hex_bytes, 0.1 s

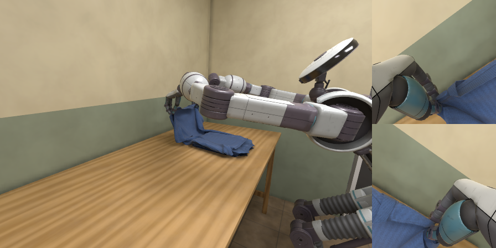R 75 218 1483, -12 99 8, -83 -15 54, 0, tips 22 47 154, 31 65 155, 5 61 155. L -94 221 1223, -14 99 8, 81 15 -56, 0, tips 22 -50 154, 30 -70 154, 5 -63 156. Base. Camera 454, 0 24 97, 100 0 0

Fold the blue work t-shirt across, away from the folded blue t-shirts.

80585A89D8198017FEFFF8008008008008008008008008007FA7A689D7DF80A800FFF800800800800800800800800800800800800
